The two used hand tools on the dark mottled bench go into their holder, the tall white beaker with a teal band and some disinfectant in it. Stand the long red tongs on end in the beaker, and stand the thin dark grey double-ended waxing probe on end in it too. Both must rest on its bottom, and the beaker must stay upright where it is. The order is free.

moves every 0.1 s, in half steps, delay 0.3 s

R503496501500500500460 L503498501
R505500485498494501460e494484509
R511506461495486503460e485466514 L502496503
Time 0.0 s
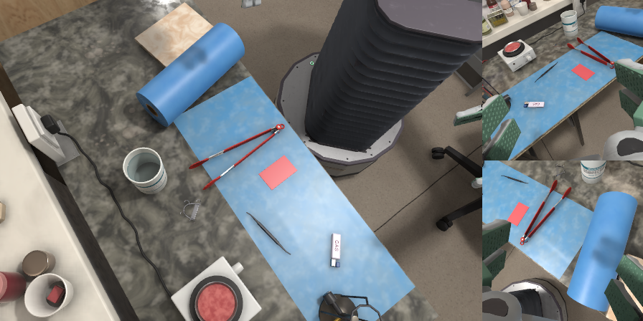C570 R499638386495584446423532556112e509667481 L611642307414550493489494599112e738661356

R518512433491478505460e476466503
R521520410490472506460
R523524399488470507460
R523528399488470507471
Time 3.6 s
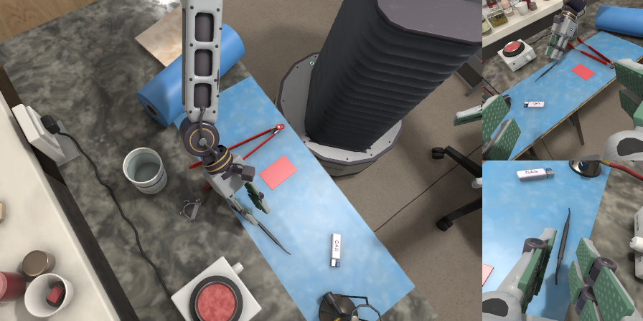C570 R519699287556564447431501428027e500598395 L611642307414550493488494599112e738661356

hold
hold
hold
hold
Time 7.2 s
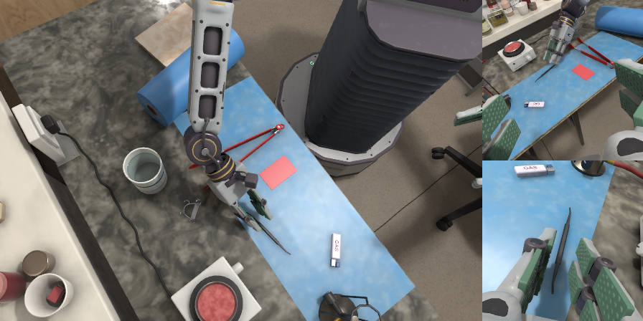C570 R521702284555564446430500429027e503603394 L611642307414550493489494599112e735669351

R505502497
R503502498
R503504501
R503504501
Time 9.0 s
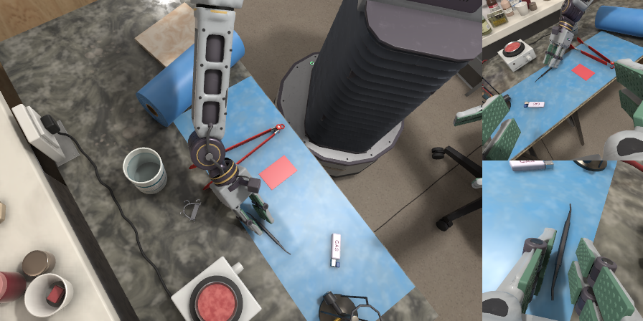C570 R523705283555564445429500429026e503605393 L611642307414550493489494599112e735669351

hold
hold
R501494502
R501484502
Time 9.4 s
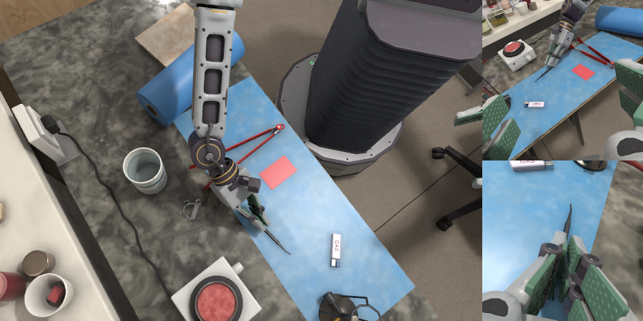C570 R523705283555564446429500429003e503605393 L611642307414550493489494599112e735669351

R501470502
R501444502
R501426502
R503444501
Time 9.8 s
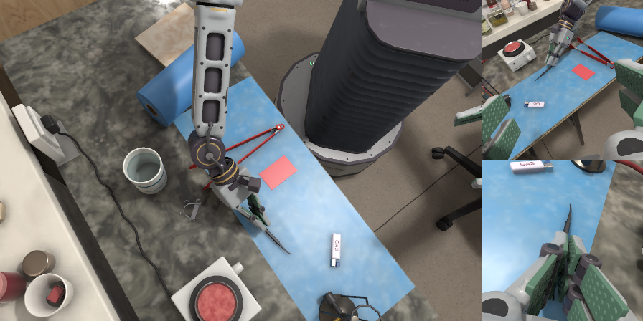C570 R523702283555564446429500429003e503603394 L611642307414550493489494599112e735669351

R503480501500500500500
hold
hold
hold
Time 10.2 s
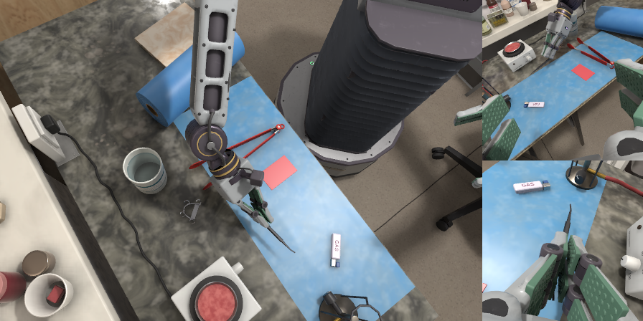C570 R523692283554564445429500429003e504597396 L611642307414550493489494599112e735669351

hold
hold
R502496503
hold
hold
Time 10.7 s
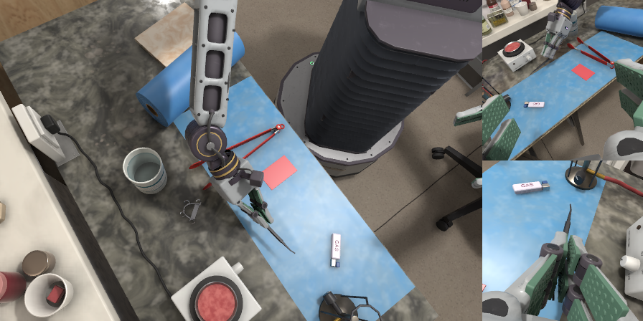C570 R523692283555563445429500429003e504597396 L611642307414550493489494599112e735669351

hold
R492476502498494508500e500498500
R480454502498486515500e500490507
R468436505498480520500e501486509
R457430507497474525500e506482506
R451430511496472528500e502486508
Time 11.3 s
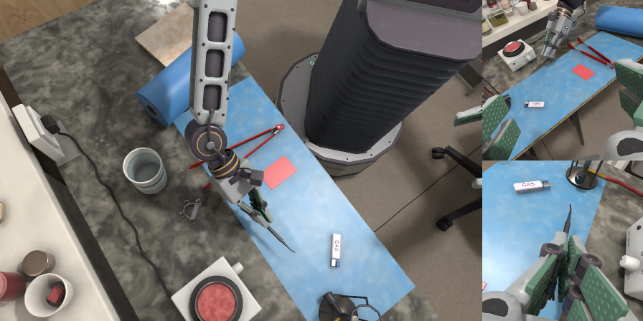C570 R521689283554565446431497427003e503595398 L611642307414550493489494599112e735669351

R447436516496472528500e502488508
R441442519496474528500e501490506
R440444520498474527500e497498507
R439448523498472527500
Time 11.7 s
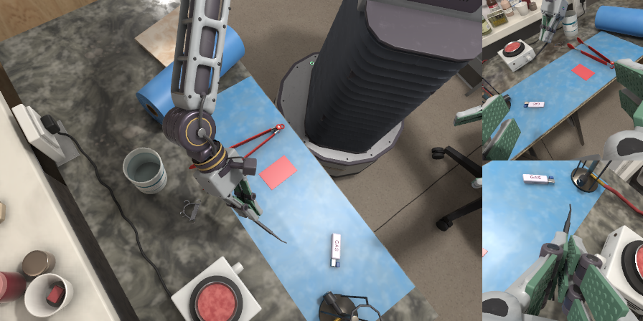C570 R511675285550574454448483416003e503591402 L611642307414550493489494599112e735669351

R437452524496472528500
R437456524496474528500
R439460523496474528500
R440462525496472528500
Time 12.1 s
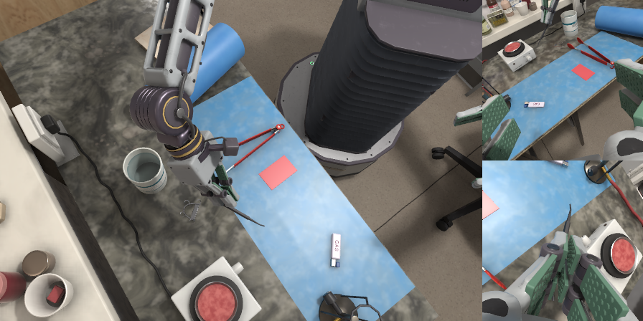C570 R497664289542582461471472409003e502589405 L611642307414550493489494599112e735669351

R442466524498472527500
R442468524496472528500
R445470524496472528500
R447474525496474528500
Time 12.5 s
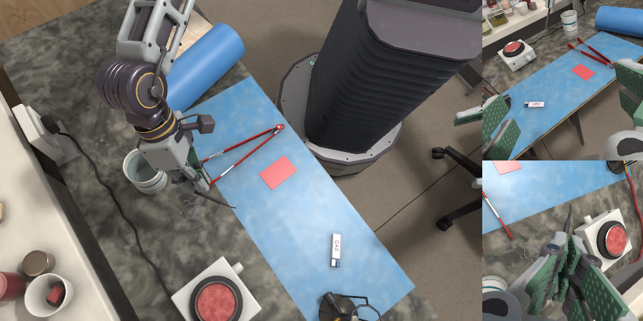C570 R484657294532588465496465406003e503588407 L611642307414550493489494599112e735669351

R451478523496474528500
R454480521496474528500
R459482520496474528500
R461486521496474528500
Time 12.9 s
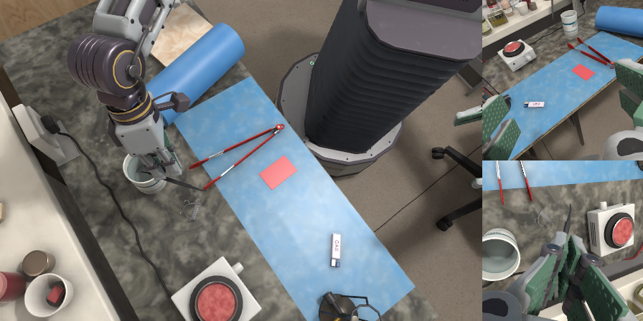C570 R471651299519593468522464409003e502586410 L611642307414550493489494599112e735669351

R466488521496474528500e487506517
R469490519496474528500e488506519
R474494518497474525500e494498518
R478494518497474525500
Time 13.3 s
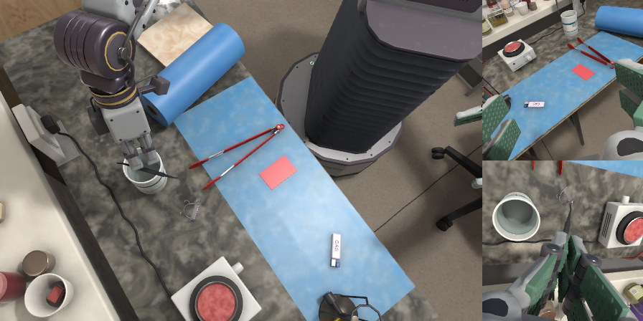C570 R461649303506594467547469417003e501585414 L611642307414550493489494599112e735669351

R483496518496474528500
R489500516496474528500
R491502517496472528500
R498504515495472526500
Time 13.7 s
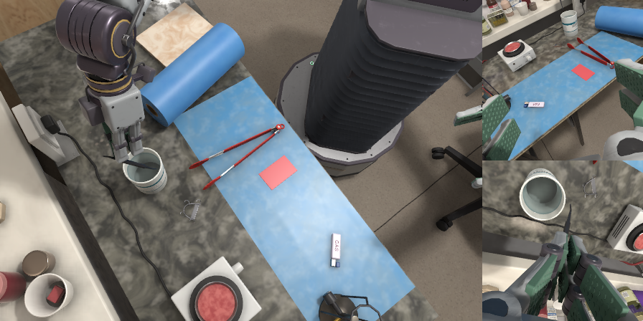C570 R455648307493593464568478430003e499584421 L611642307414550493489494599112e736669351

R502506515497474525500
R504506511496480521500
R505504509498486515500
R506500506500492507500
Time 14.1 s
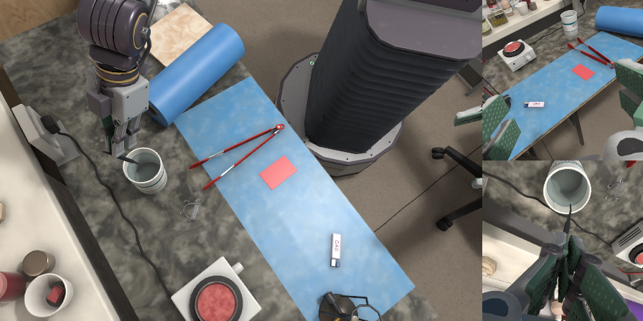C570 R453650310482589459584492446003e498583429 L611642307414550493489494599112e736669351

hold
hold
hold
R505502497498500501500
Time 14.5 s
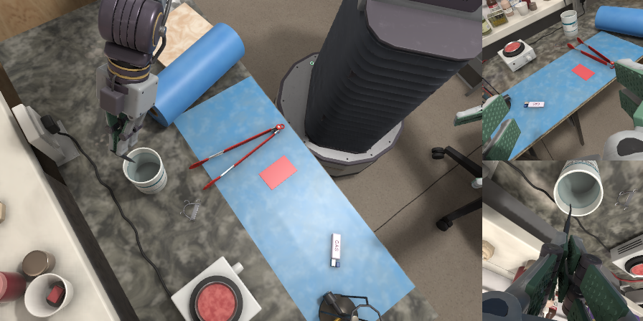C570 R453651311477587456589500454003e497582431 L611642307414550493489494599112e735669351

R509508492
R509520495499502503500
R504532500
R501546502
R502554503
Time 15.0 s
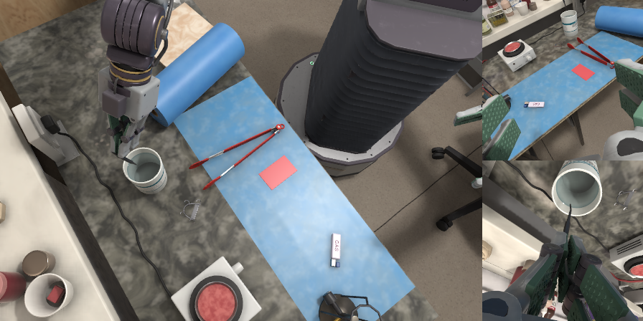C570 R454653309477587455589500454003e498582429 L611642307414550493489494599112e735669351

R502564503
R503562501
R503556501
R504548502
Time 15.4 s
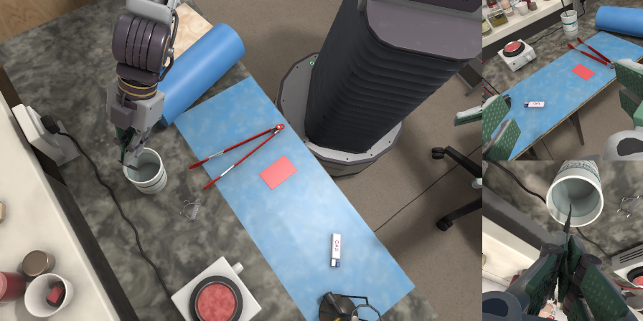C570 R454665309476586456588501453003e496585427 L611642307414550493489494599112e735669351

R502536503
R502524503e501508483
R502516503e501508486
R503510501e500508488
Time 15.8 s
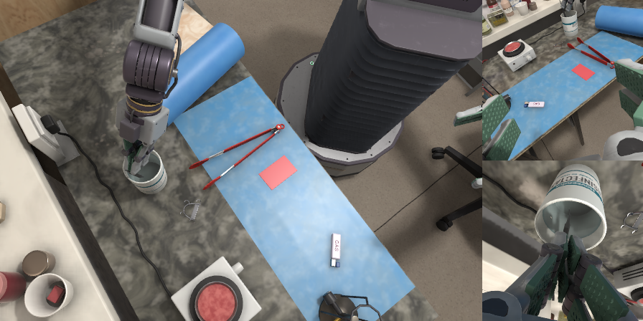C570 R454678309476586456588501453003e495589424 L611642307414550493489494599112e736669351

R503506501e500506488
Re499504491
R502498503
hold
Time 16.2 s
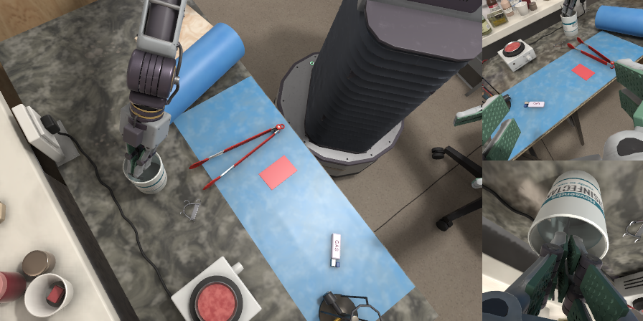C570 R454682309476586456588500453003e495589422 L611642307414550493489494599112e735669351

hold
hold
R503496501500500500514
hold
hold
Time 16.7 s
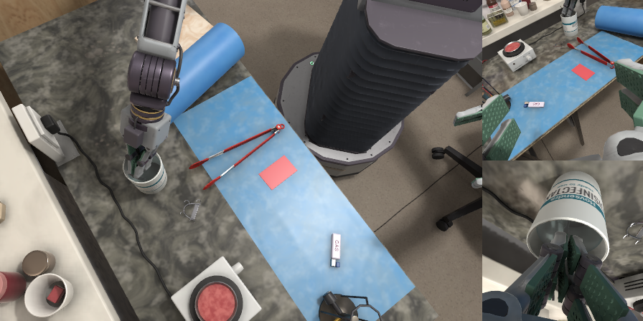C570 R454682309476586456588500453003e495590422 L611642307414550493489494599112e736669351

hold
R504484507
R507462512
R512440521
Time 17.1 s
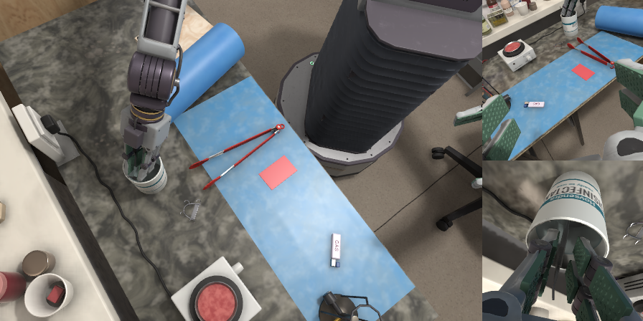C570 R454683309476586456588500453020e495590422 L611642307414550493489494599112e736669351

R518424526e510472536
R516424526e511474533
R512440521e507482524
R508462514e503490512
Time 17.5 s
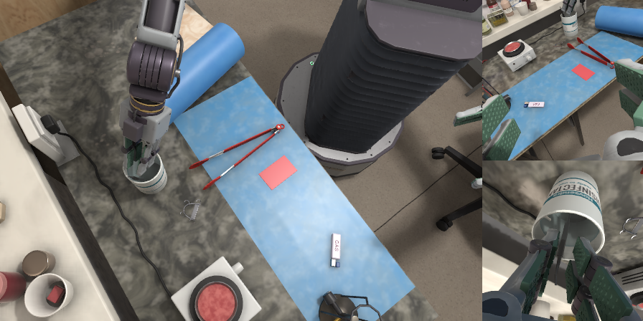C570 R455674312476586455588500453020e496585429 L611642307414550493489494599112e736669351

R504484507e501498502
Re501502495
R503496501
hold
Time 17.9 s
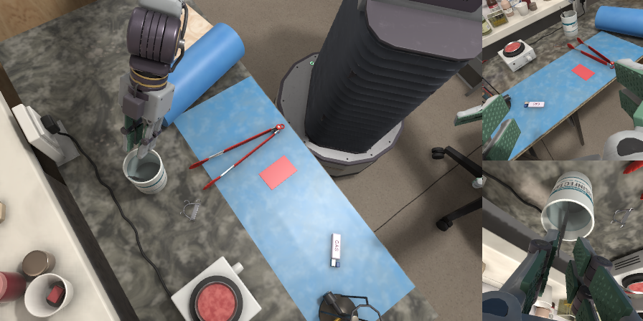C570 R457663316476586455588500453020e497582434 L611642307414550493489494599112e735669351

R516494507498502501540
R539498514497506502540
R564500520495510503540
R579502527494514506537e559430485
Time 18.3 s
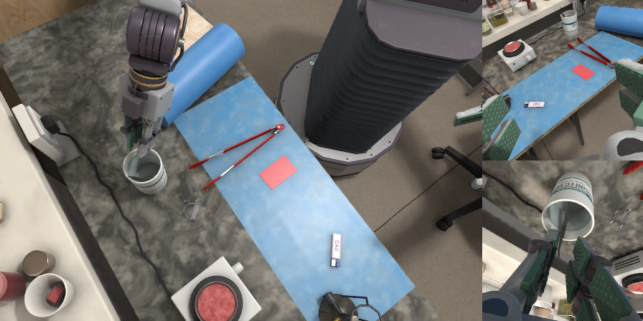C570 R457663315476586456588500453020e498581434 L611642307414550493489494599112e735669351

R586502530494516506500e568426480
R585504528496514505500e552450490
R582508528495512503500e526476501
R580512529495514503500e507492508
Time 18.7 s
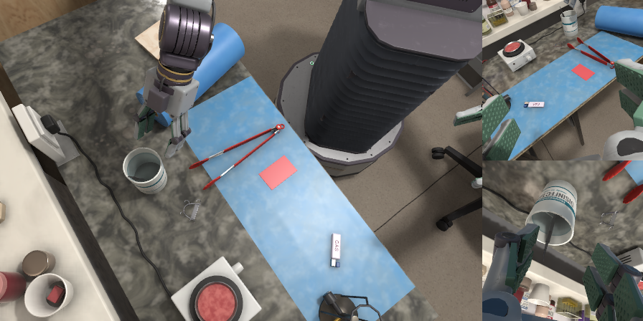C570 R471664320469584454584501446072e510567434 L611642307414550493489494599112e735669351

R582510528493514504500e489508509
R587514527494514506500e471526510
R589516528494516506500e456542501
R592524529494518506500e447556485
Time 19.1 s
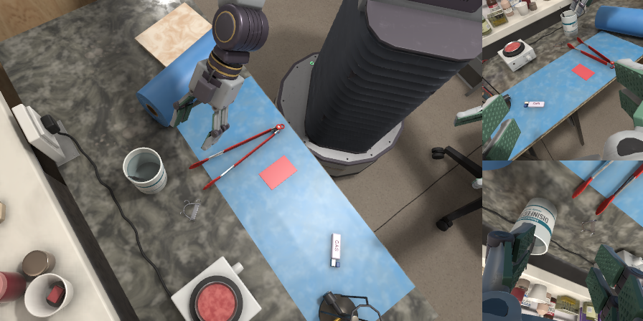C570 R489667326462580455578502437072e513564436 L611642307414550493489494599112e735669351

R592532529492518507500e448564464
R579542527492518507500e468550440
R562548521492518507500
R551554518492518507500
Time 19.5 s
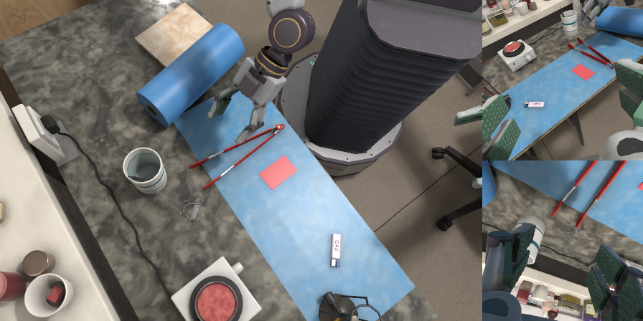C570 R509672332452576456569502428072e503575434 L611642307414550493489494599112e735669351

R533550513491516505500e504532421
R517540509495510503500e488544449
R504522507e492530475
R501504502e498510492
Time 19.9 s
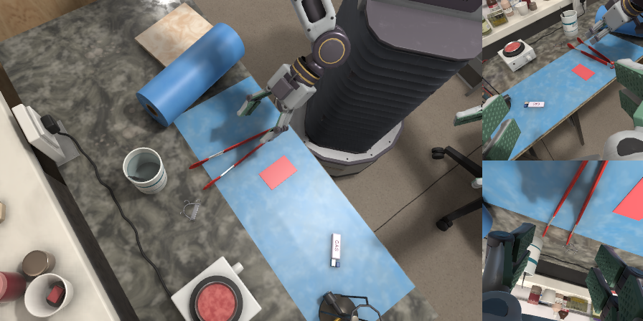C570 R522683336442570459559501419072e503580417 L611642307414550493489494599112e735669351

R501496502500500500500
hold
R497500499
R492510495e484528496
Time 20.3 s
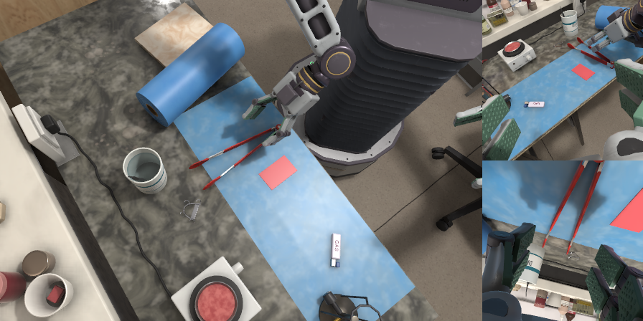C570 R523688336440569460556500417072e502583414 L611642307414550493489494599112e735669351

R486520492e475542497
R480532491
R480540491
R482542490
